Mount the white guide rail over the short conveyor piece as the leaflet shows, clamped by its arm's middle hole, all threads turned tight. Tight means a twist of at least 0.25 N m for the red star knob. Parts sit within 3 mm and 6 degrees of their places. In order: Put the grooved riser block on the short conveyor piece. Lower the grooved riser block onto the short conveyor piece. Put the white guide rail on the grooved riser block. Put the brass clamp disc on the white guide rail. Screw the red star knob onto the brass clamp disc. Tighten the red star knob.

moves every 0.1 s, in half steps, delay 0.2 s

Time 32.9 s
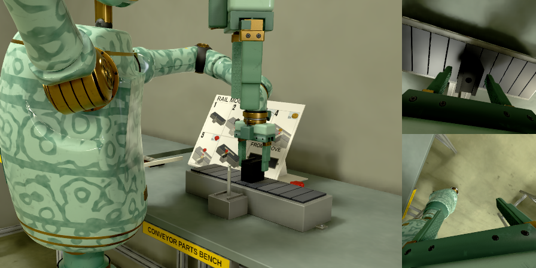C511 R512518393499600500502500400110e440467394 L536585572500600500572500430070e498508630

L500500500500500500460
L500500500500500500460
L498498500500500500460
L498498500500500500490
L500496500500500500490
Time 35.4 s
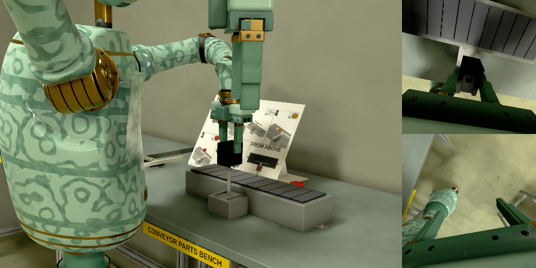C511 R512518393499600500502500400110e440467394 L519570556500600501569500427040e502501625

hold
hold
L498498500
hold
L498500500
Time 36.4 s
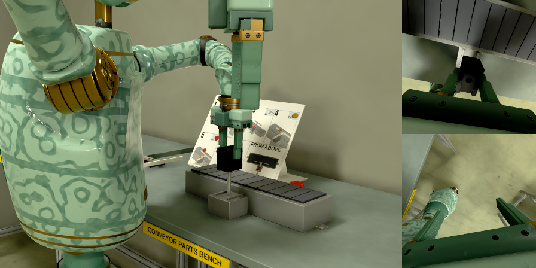C511 R512518393499600500502500400110e440467394 L519574556500600501569500427040e502503624

L502552498
L502542500
L500530500
L498516500
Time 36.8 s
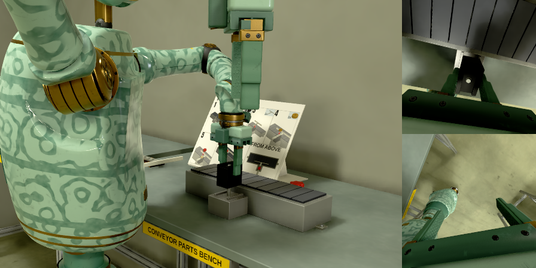C511 R512518393499600500502500400110e440467394 L518586556500600501569501427040e504509623

L496506503
L500502500
L502502498
L500502500
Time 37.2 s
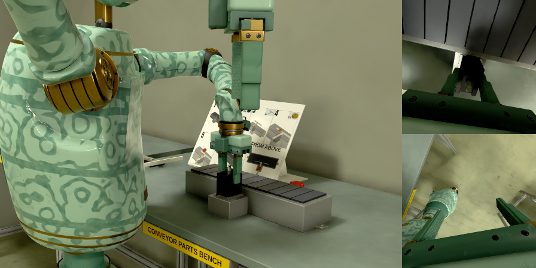C511 R512518393499600500502500400110e440467394 L518590556500600500569500427040e505512623

L497500505500500500500
L496504503
L500506500
L500504500
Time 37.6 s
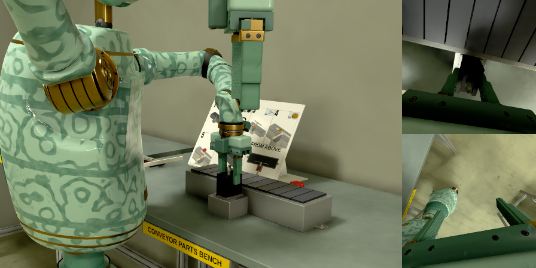C511 R512518393499600500502500400110e440467394 L518591556500600500568500427040e505512623

hold
hold
L500502500500500500514
hold
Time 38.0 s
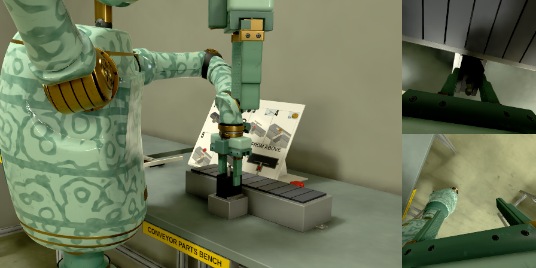C511 R512518393499600500502500400110e440467394 L518592556500600500569500427040e505513623

hold
hold
L500490500
L498476500
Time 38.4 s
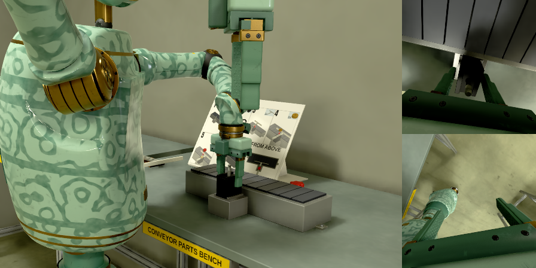C511 R512518393499600500502500400110e440467394 L519592556500600500569501427054e505513623

L498452500
L498424500
L497410510500498500500
L498412529500492500500
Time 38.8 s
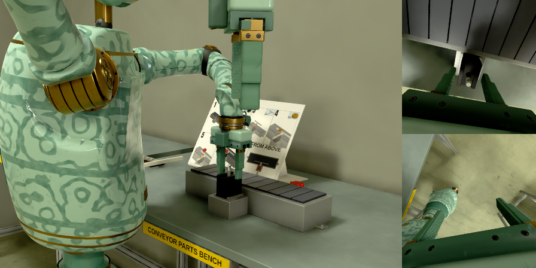C511 R512518393499600500502500400110e440467394 L518584556500600500569500427054e504510624

L496438559500484500500
L495480596500472500500
L494512618500466502500
L491524626502464502500
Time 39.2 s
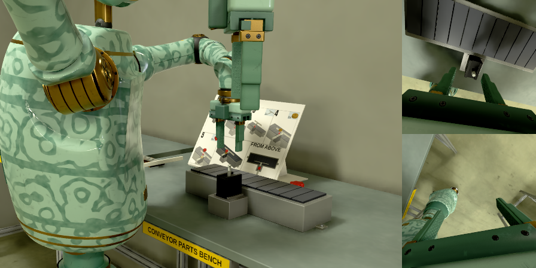C511 R512518393499600501502501400110e440467394 L518569568501600500577499436054e492502635

L488524627502462500500
L483524626502462500500
L481526624502462500500
L477526624502462500500
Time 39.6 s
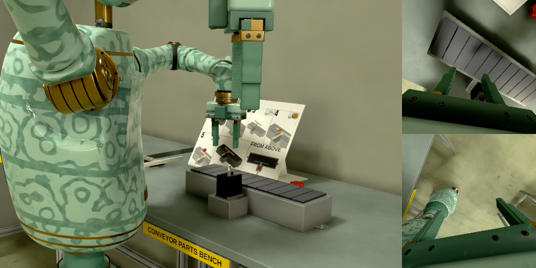C511 R512518393499600501502501400110e440467394 L516574595500600500591500459054e468509649

L471526625500462500500
L463528622500462502500
L456528619502460502500
L452526620502460500500e408536493
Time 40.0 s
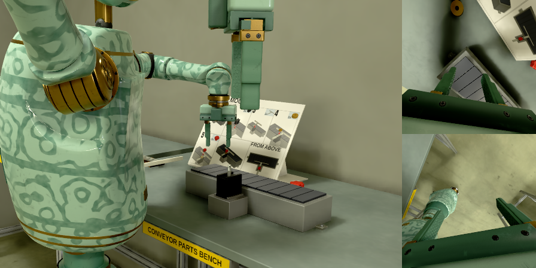C511 R512518393499600501502501400110e440467394 L511579618500600499598499483054e451516653

L443526615502460500500e413538488
L434528608502460502500e417534483
L425528601502460502500
L416526595502462500500
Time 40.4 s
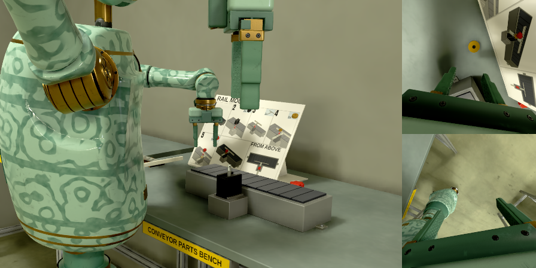C511 R512518393499600500502500400110e440466393 L499585645500600499599500516054e427525651

L408526590502464500500
L405524584500464502500e431516469
L404526580500464502500e439518468
L408528578502464502500e452514472
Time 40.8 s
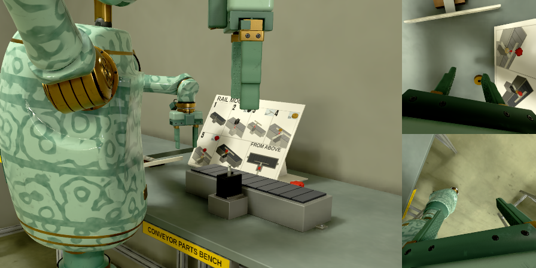C511 R512518393499600501502501400110e440466393 L480591664501600499591500542054e411529646

L413532571502468502500e462516475
L420536564500472502500e473516480
L440538549500478500500
L462536530502486500500
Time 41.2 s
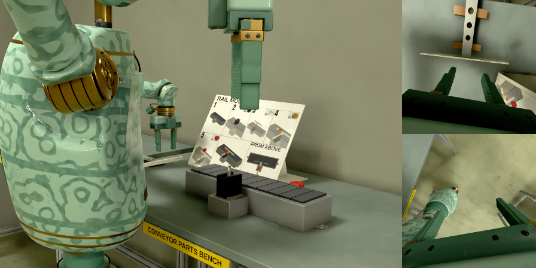C511 R512518393499600500502500400110e440466394 L462597679500600499578500562054e402532640

L482524515502494502500
hold
hold
hold
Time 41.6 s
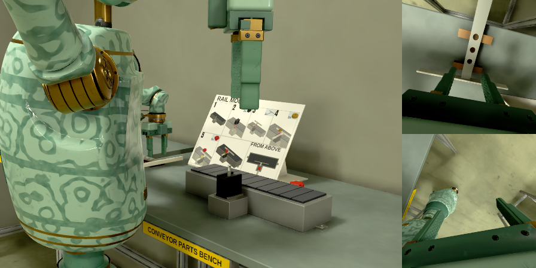C511 R512518393499600500502500400110e440466393 L457603684500600499574500567054e402534639

L498510500
L496522501
L494528499
L494524499
L496514501e499516494
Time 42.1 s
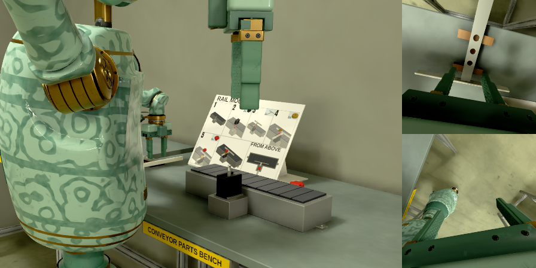C511 R512518393499600500502500400110e440466393 L457606684500600500574500567054e402535639

L500504500e499510496
hold
L500498500500502500500
hold
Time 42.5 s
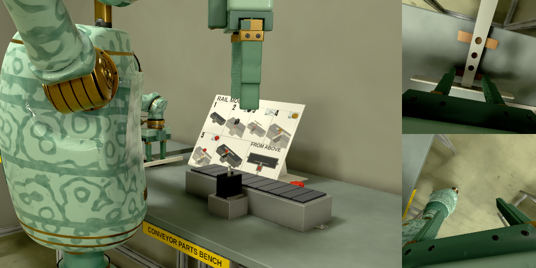C511 R512518393499600500502500400110e440466394 L456608684500600500574500567054e402537639

L500500500
L500500500500500500460
L500500500500500500460
L500498500500500500460
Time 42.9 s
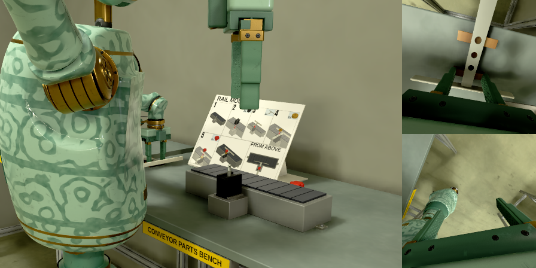C511 R512518393499600500502500400110e440466393 L456608684500600500575500567054e402537639

L500498500500500500476
L500496500
L500482500
L502460498
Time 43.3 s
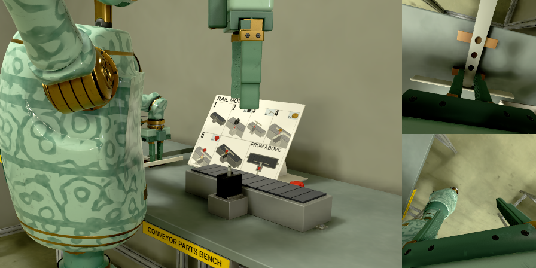C511 R512518393499600500502500400110e440466393 L456608684500600500575500567022e402537639

L507428493502496500500e490474501
L516404486500492500500e493464505
L538400468500486500500e501464510
L560410453498478500500e514472516
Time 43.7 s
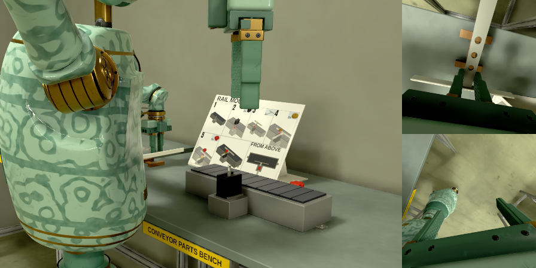C511 R512518393499600500502500400110e440466394 L458595682500600500572500569022e400531639

L580428438498468500500e534486524
L592446424498462502500e551498529
L597454416500460502500e561500532
L595460412500460500500e567500531
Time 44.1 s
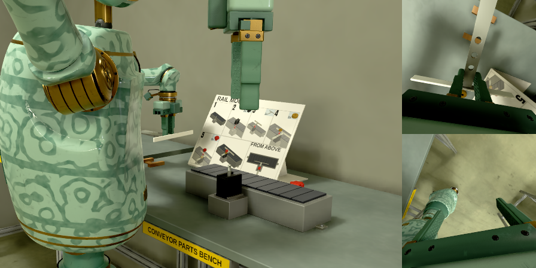C511 R512518393499600500502500400110e440466394 L474579669500600500555500583022e406528644

L592464406500458498500e575496530
L589464403500456500500e581494529
L582468396498454500500
L575470390498454500500
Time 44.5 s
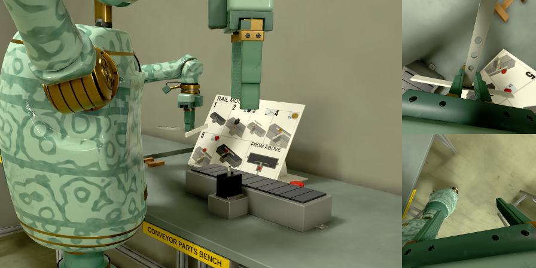C511 R512518393499600500502500400110e440466394 L493571649500600501526499597022e422527650

L566476384500454500500
L557482377500454500500
L544488371500454498500
L530494367498454498500
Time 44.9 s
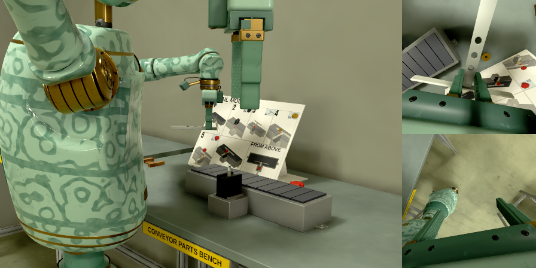C511 R512518393499600500502500400110e440466394 L506567628499600501496499600022e437522653

L513502365498456500500e598442482
L505506364498458500500e605440473
L499510367498458500500
L496516369498460500500
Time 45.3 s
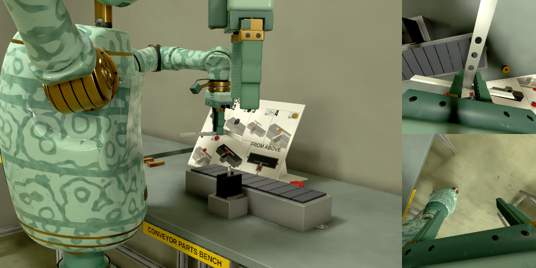C511 R512518393499600500502500400110e440466394 L512567596500600502459498591022e465506650

L495522379498464500500
L497528395498468500500
L498530428496478501500
L499528462496488501500
